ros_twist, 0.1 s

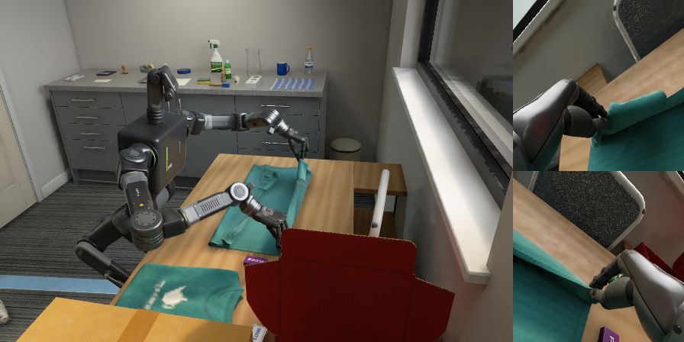R 590 -245 60, 22 0 -97, 97 0 22, 0, tips 15 38 125, 22 52 126, 8 51 126, -13 47 122, -28 49 109. L 588 259 137, 20 0 -98, -98 0 -20, 0, tips 16 -38 125, 22 -51 126, 4 -47 125, -13 -47 122, -28 -49 109. Base. Camera 806 -1339 879, -23 86 -45, 97 24 -4

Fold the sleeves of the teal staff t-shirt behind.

right_twist: {linear: {x: -0.026, y: -0.004, z: -0.011}, angular: {x: -0.03, y: -0.19, z: 0.00}}
right_gripper: {position: 0.001}
right_thumb: {thumb_x: 0.000, thumb_y: 0.000, thumb_z: 0.000}
right_index: {index_x: 0.000, index_y: 0.000, index_z: 0.000}
right_middle: {middle_x: 0.000, middle_y: 0.000, middle_z: 0.000}
right_ring: {ring_x: 0.000, ring_y: 0.000, ring_z: 0.000}
right_little: {little_x: 0.000, little_y: 0.000, little_z: 0.000}
left_twist: {linear: {x: -0.079, y: 0.002, z: -0.018}, angular: {x: 0.00, y: 0.00, z: 0.00}}
left_gripper: {position: 0.000}
left_thumb: {thumb_x: 0.000, thumb_y: 0.000, thumb_z: 0.000}
left_index: {index_x: 0.000, index_y: 0.000, index_z: 0.000}
left_middle: {middle_x: 0.000, middle_y: 0.000, middle_z: 0.000}
left_ring: {ring_x: 0.000, ring_y: 0.000, ring_z: 0.000}
left_little: {little_x: 0.000, little_y: 0.000, little_z: 0.000}
cmd_vel: {linear: {x: 0.000, y: 0.000}, angular: {z: 0.00}}
